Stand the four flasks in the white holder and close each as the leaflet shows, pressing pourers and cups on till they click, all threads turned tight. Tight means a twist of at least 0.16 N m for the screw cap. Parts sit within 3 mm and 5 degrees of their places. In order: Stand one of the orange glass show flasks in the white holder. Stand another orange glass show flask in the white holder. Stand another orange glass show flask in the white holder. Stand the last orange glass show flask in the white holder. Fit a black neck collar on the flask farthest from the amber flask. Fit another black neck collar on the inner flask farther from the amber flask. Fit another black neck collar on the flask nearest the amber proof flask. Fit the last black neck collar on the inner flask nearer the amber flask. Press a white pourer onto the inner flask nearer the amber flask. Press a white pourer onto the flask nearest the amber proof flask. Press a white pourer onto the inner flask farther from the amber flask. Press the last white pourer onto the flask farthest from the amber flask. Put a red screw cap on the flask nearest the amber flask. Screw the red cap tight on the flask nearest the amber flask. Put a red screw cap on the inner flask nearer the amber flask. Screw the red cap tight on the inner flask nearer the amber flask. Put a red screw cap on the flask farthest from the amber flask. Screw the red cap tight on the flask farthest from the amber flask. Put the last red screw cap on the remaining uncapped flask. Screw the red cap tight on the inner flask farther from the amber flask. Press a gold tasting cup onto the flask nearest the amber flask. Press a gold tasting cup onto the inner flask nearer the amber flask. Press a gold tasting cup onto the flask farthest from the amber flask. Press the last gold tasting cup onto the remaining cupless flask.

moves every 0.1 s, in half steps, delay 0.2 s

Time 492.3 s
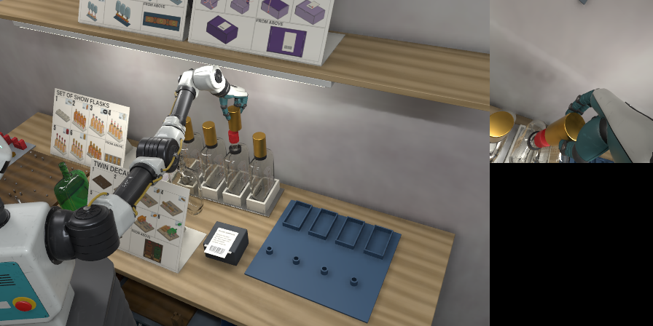C540 R470735595500600500564500577038t514520624i523572625m507573626r490543556l478542551e422703505

R499496492
hold
R498498493
hold
hold
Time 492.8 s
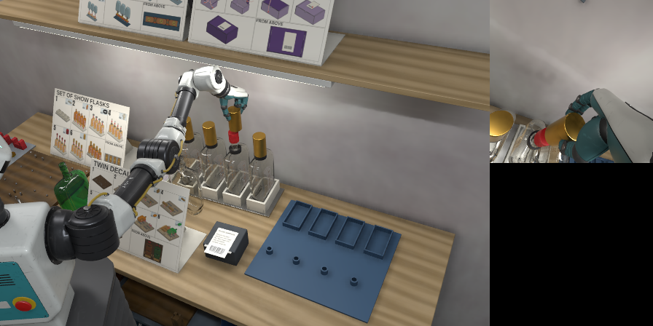C540 R470735595500600500564500577038t514520624i523572625m507573626r490543556l478542551e422705504

Rt506539486
R491498495
R483504496
R480512497
R487516497
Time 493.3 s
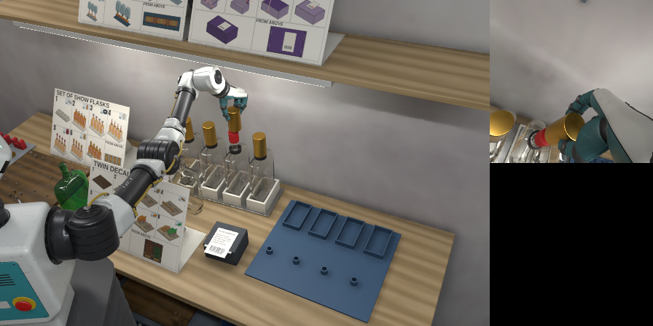C540 R469736595500600500564500577038t515520624i523572625m507573626r490543556l478542551e422705504

R495516496
R498516496
R498512496
hold
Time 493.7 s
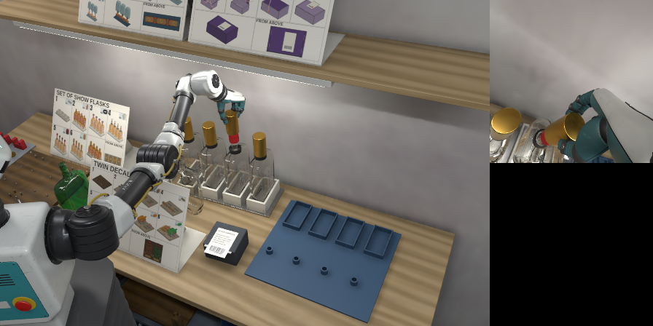C540 R467740595500600500564500577038t515520624i523572625m507573626r490543556l478542551e421709504

hold
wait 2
R497510495
R497528495
R498542496
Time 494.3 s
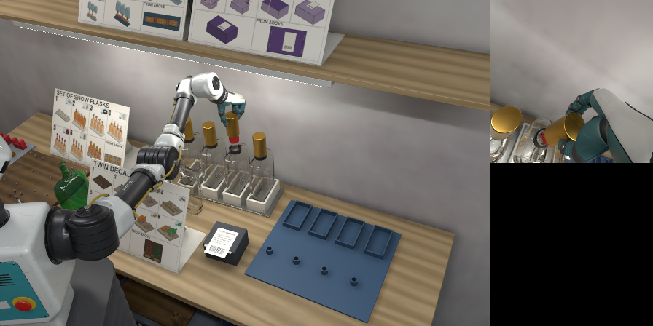C540 R467741595500600500564500577038t515520624i523572625m507573626r490543556l478542551e421710504

R498544496
R497542498
R495540496
R497534495
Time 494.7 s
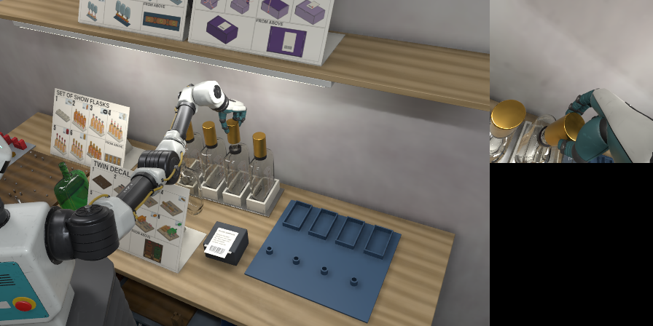C540 R468750595500600500564500577038t515520624i523572625m507573626r490543556l478542551e421713503

R497532495
R498528496
R498526496
R497534495
